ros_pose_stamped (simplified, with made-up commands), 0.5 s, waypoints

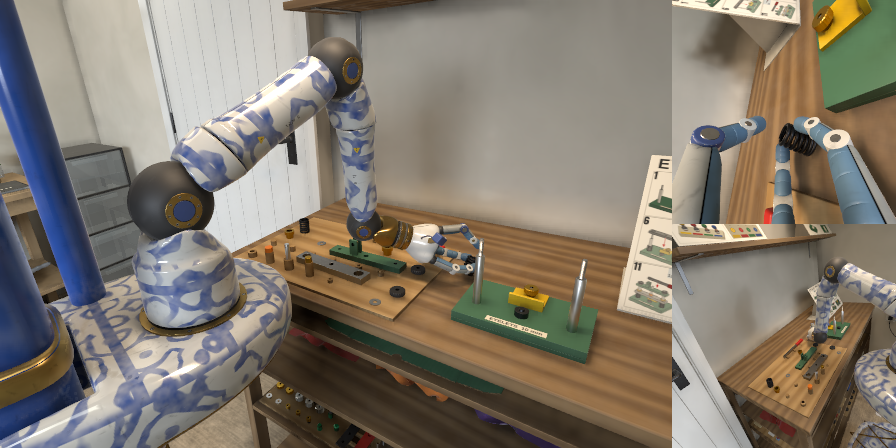R 621 -134 46, 71 -60 -38, -29 25 -93, 35, tips 0 -32 147, 20 10 151, -20 9 151. Base. Camera -104 -559 464, 59 72 -38, 76 -65 -6
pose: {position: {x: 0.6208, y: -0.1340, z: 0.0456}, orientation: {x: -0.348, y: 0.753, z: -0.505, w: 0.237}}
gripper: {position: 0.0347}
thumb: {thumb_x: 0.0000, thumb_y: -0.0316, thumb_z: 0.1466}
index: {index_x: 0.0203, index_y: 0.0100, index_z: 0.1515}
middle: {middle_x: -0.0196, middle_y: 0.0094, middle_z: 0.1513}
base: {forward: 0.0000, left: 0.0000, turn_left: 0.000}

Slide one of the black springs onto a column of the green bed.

pose: {position: {x: 0.6174, y: -0.1306, z: 0.0433}, orientation: {x: -0.348, y: 0.753, z: -0.505, w: 0.237}}
gripper: {position: 0.0196}
thumb: {thumb_x: 0.0000, thumb_y: -0.0311, thumb_z: 0.1465}
index: {index_x: 0.0139, index_y: 0.0092, index_z: 0.1498}
middle: {middle_x: -0.0133, middle_y: 0.0088, middle_z: 0.1495}
